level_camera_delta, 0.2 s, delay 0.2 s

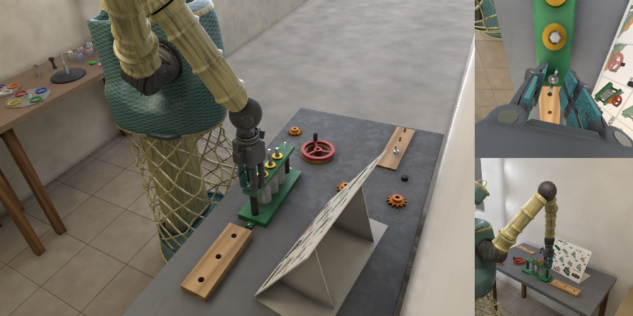R -26 707 841, 0 100 0, 69 0 -73, 32. Base. Camera 862, -6 59 81, 100 10 0

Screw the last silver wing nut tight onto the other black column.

R528443507500496500500 B500500500
